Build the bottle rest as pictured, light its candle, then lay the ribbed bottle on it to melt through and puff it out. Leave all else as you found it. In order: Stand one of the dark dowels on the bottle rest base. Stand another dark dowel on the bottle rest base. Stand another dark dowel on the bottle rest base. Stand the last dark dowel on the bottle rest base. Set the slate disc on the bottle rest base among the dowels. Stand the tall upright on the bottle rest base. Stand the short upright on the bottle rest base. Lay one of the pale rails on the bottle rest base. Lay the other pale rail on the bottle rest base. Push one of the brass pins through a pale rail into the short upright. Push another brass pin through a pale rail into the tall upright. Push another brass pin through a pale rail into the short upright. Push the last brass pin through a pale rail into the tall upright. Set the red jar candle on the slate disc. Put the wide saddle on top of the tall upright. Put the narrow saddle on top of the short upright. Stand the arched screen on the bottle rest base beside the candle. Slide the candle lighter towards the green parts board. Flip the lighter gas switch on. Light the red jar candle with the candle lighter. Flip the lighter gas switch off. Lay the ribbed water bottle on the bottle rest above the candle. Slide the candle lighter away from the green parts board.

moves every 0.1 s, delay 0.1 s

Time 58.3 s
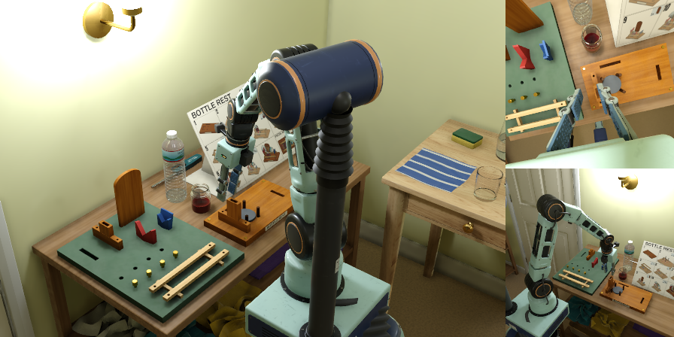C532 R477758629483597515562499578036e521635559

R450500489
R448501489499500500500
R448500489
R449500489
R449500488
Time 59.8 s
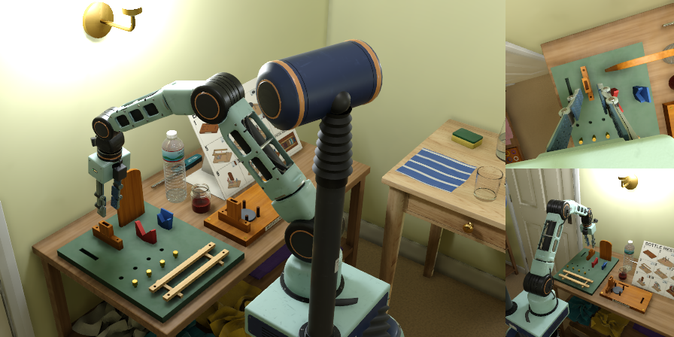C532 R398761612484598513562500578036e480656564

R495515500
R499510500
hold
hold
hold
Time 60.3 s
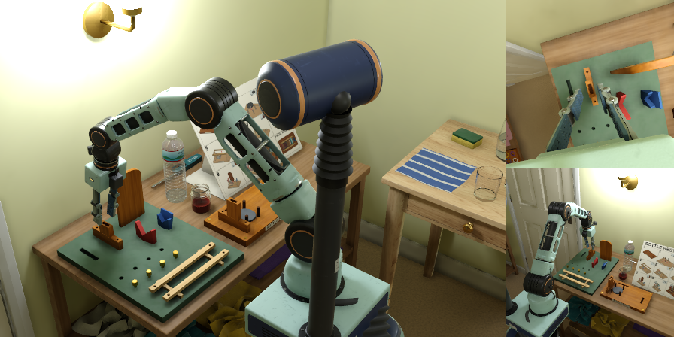C532 R397765612483598513562500579036e478658565

hold
R500506500
R500513500
R500520501
R500523501
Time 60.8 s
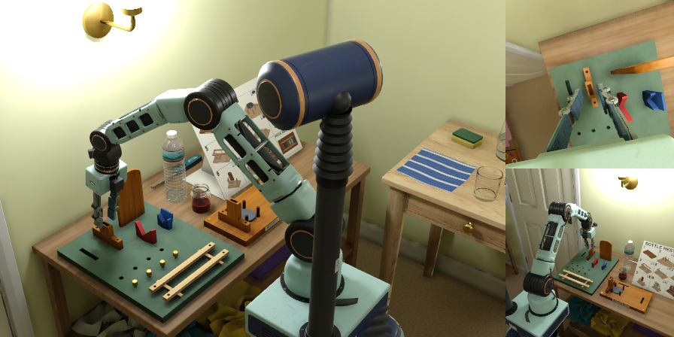C532 R397770612483598513562500579036e477660566

R500519501500501500500
R500513500
hold
R501502500
hold
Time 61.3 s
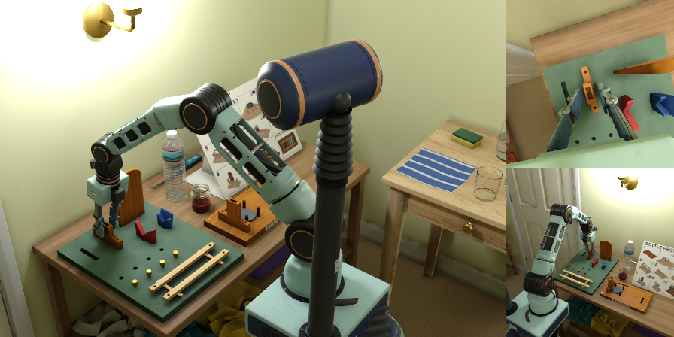C532 R397777612483598513563500578036e475662567

R500500500500500500464
hold
hold
hold
hold
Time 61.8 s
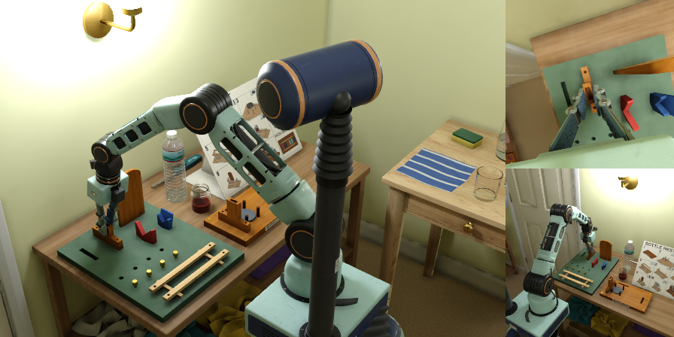C532 R397777612483598513563500578016e475662567

hold
R500495500
R500487500
R502474500
R505460500
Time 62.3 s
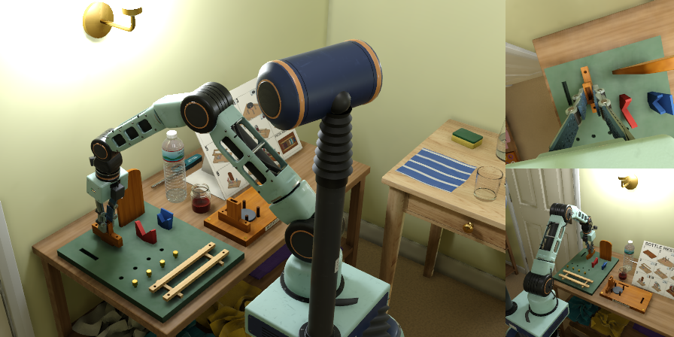C532 R397771612483598513563500578015e477660566

R512452500
R521452500
R531459500
R541468500
R548480500
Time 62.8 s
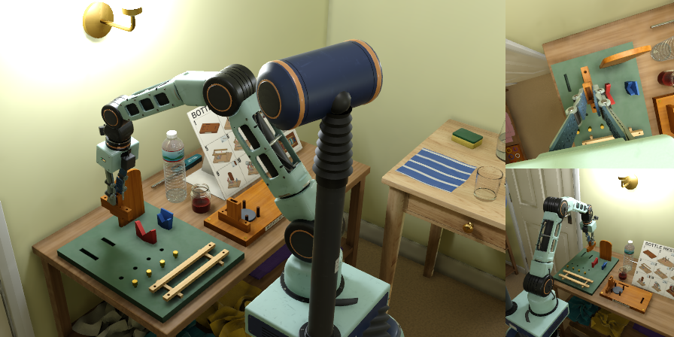C532 R411748612482598513562501578015e493646560

R552489501
R553495501
R554499501
R554500502
R554500504
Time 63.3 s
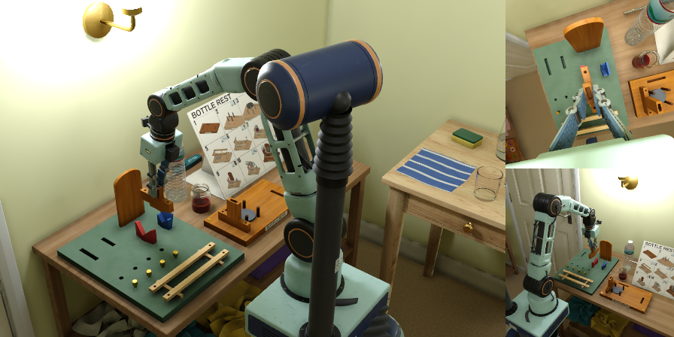C532 R441745613482597514562500578015e512636553

R554500507
R553500511
R552500516
R550500520
R547500524
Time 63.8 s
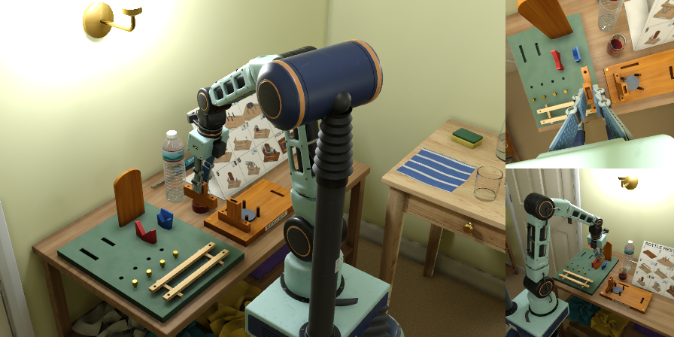C532 R470745620482598513562500578015e524632548

R546500529
R542500533
R539500537
R537501539
R535501541
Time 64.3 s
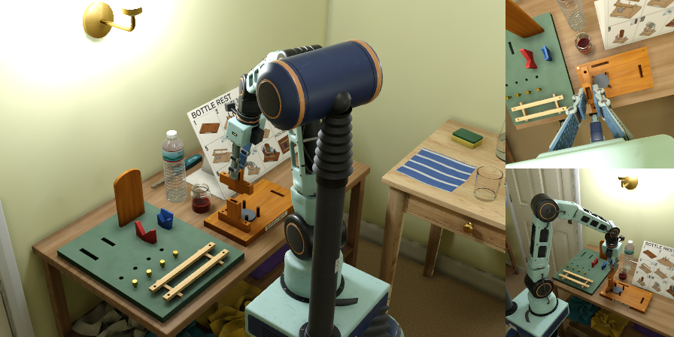C532 R493745639483598513562500578015e525634556

R534500542
R534500543501500500500
R533504543
R532511541
R529522537
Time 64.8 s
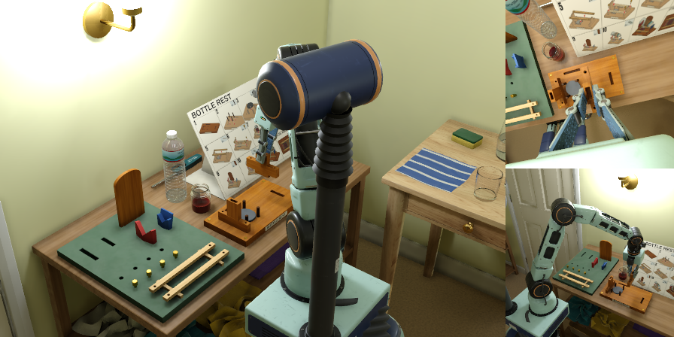C532 R512747662483598513562500578015e525641574

R524533531
R517539523
R509540514
R504534506
R501523501
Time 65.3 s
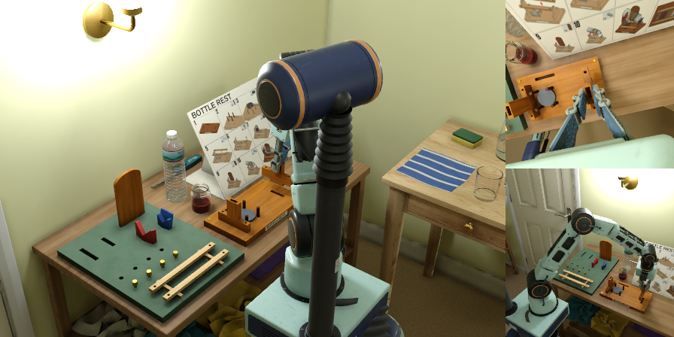C532 R520767673483598513562500578015e527651590

R500511499
R499504499
R499501500
hold
hold
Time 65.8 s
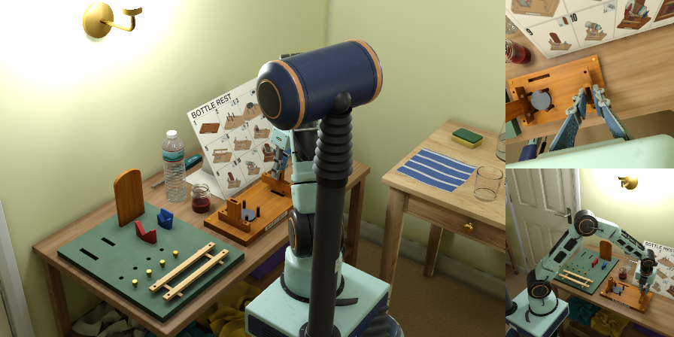C532 R520770673483598514562500578015e527652591

R501504500
R501508500499500500500
R501511500
R500511500
R500510500
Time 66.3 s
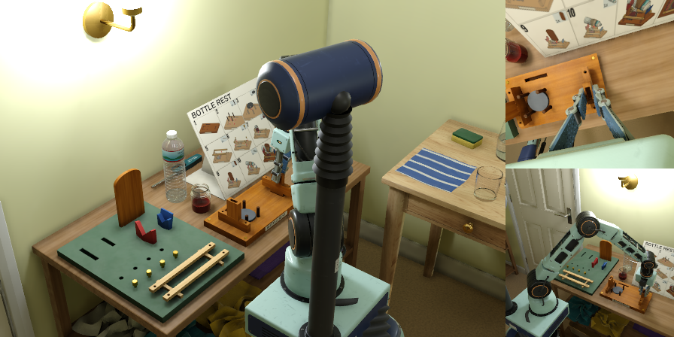C532 R520774673483598513562500578015e527654594

R500509500
R500505500
hold
hold
R500502500500500500513
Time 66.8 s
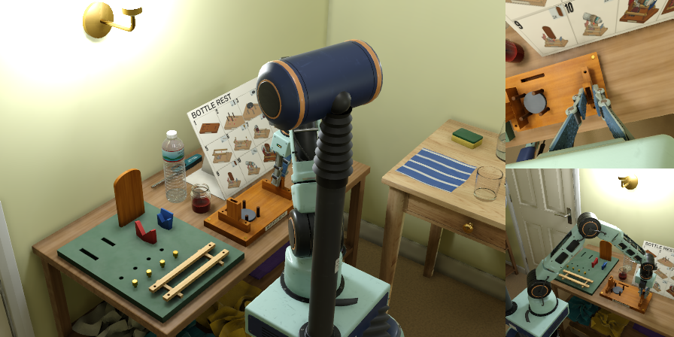C532 R520776673483598513562500578015e527655595

hold
hold
hold
R500495500
R500487500
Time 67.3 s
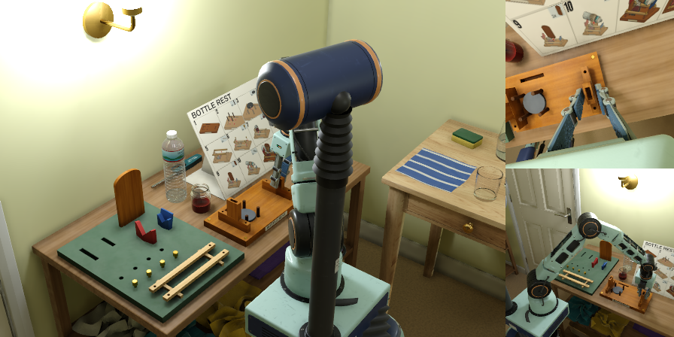C532 R520776673483598513562500578028e527655594

R499476500
R499465499
R496464493500497500504
R489475484500492499500
R481487475500488498500
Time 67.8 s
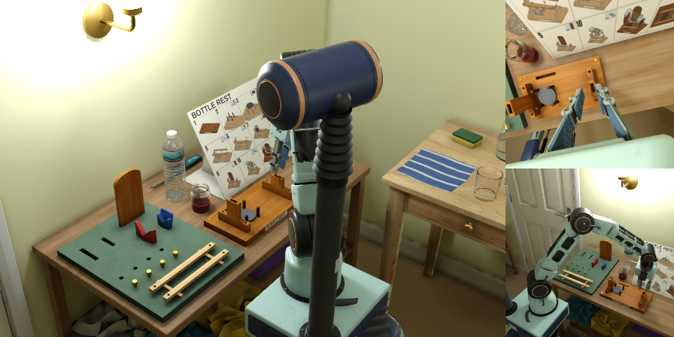C532 R518761670483598513558500581032e527648586

R476495468500484497500
R474499464500482498500
R474500464500482498500
R475500464500482497500
R473500464500482497500
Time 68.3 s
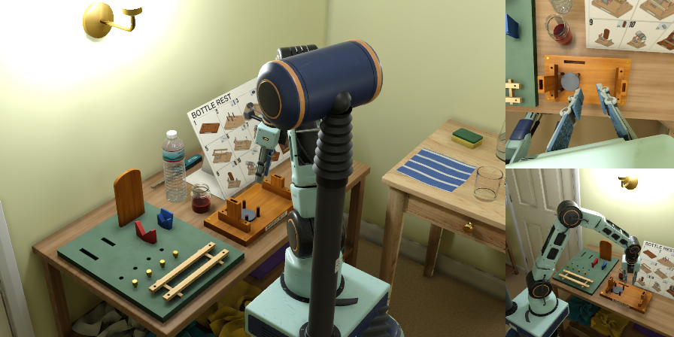C532 R504759651485598509529496596033e525640573

R473500463499482498500
R474500464499482498500
R474500465500482497500
R473500464500482497500
R474500464500483498500
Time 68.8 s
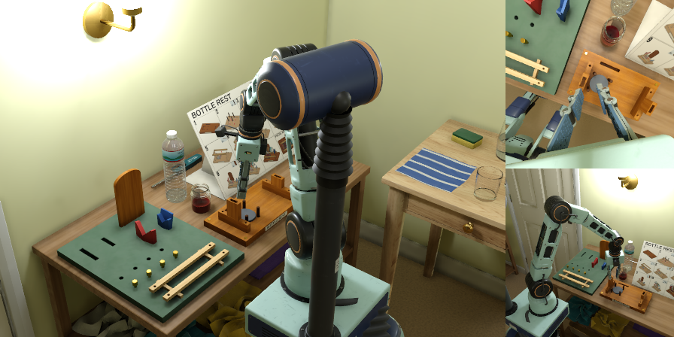C532 R489759631488599504494495600032e523636563

R475500465500483498500
R474500465500482497500
R473500464499482497500
R474500464499483498500
R474500464500482498500
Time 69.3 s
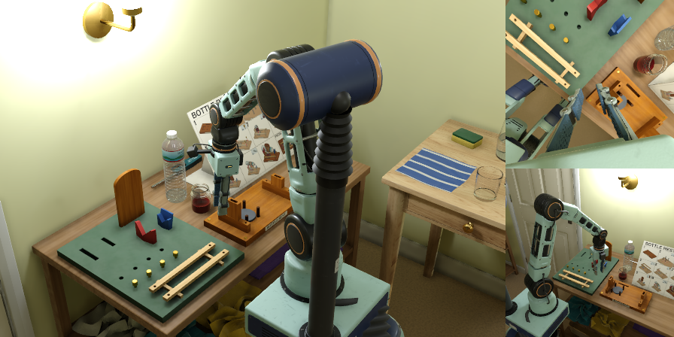C532 R475759611492600501461496592033e521634555

R474500464500482498500
R474500464500482497500
R474500464500482497500
R474500465500483498500
R476505468499484498500
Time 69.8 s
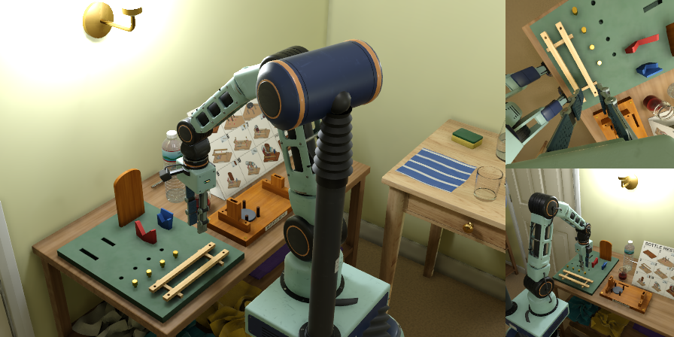C532 R460759591497600501432498573033e517634551

R479514472499486498500
R486525481500490499500
R493533491
R498531498
R500522500
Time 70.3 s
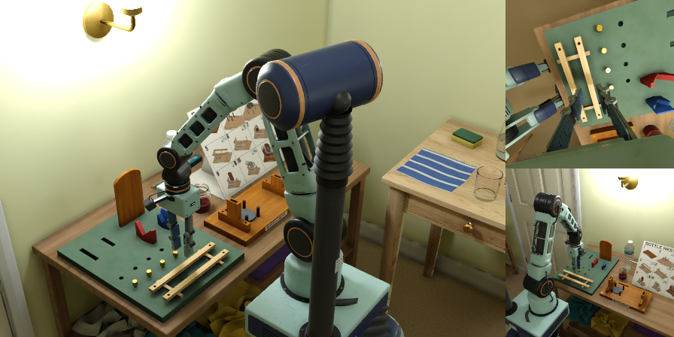C532 R453773582500600500422500562033e507638557

R501511500
R501504500
hold
hold
hold
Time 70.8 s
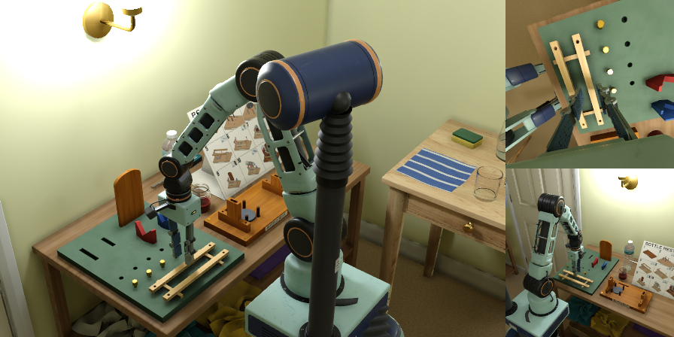C532 R453776582499600500422499562033e506639558

R499504500
R499508500
R500513501
R500516500
R499514500
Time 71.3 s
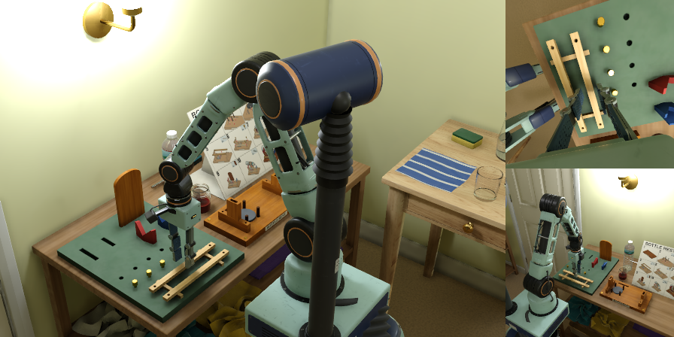C532 R453781582499600500422499562033e502641561

R500508500
R500503500
R500501500
hold
R500500500500500500468
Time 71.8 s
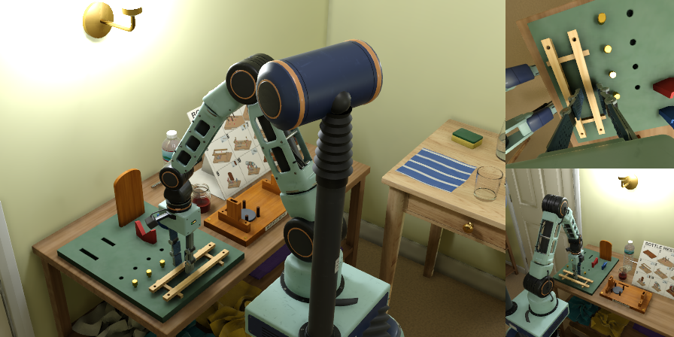C532 R453783582499600500422499562033e501642562

hold
hold
hold
hold
hold
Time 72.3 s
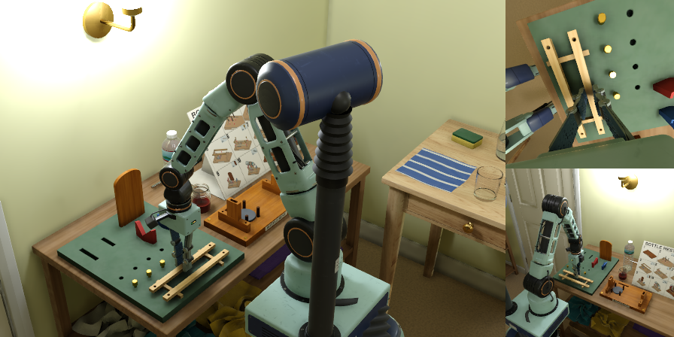C532 R453783582499600500422499562016e501642562

R500499500
R500492501
R500483503
R501473510
R502469519
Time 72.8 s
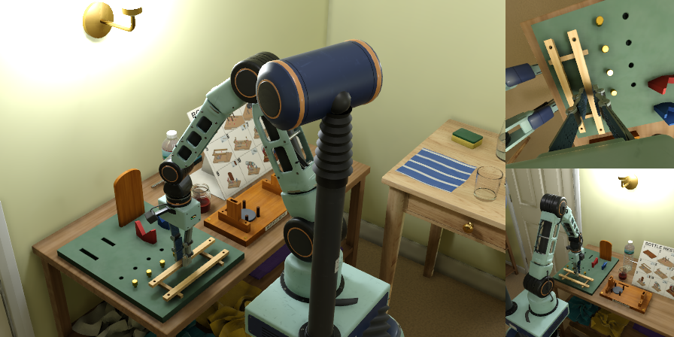C532 R453776584499600500422499562015e505639559

R504476533
R505487546
R505496551
R506500552
R508500552
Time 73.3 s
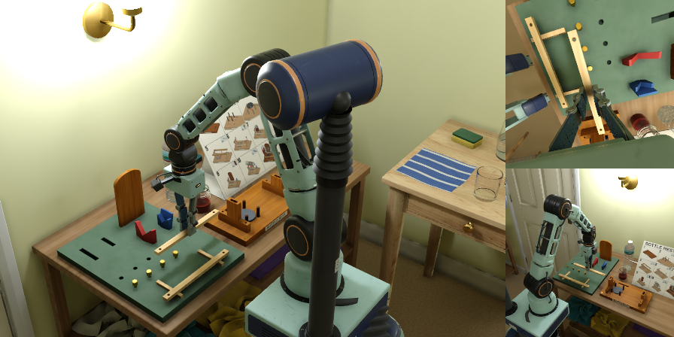C532 R456769608499600499422500562015e508641567

R512500551
R517500548
R522501546
R527500544
R531500541
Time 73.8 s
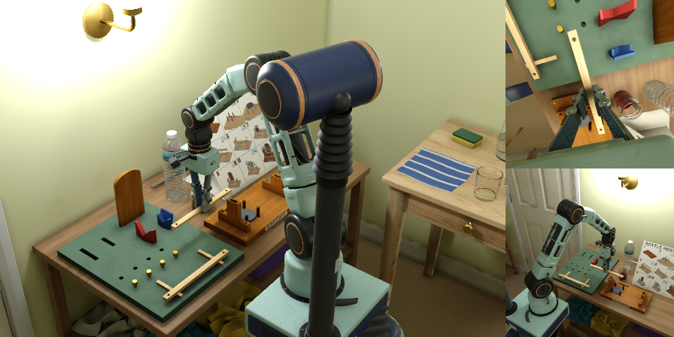C532 R466769635499600499422500562015e511647580

R535500538
R538500535e511505512
R539500534
R537501532
R532504528
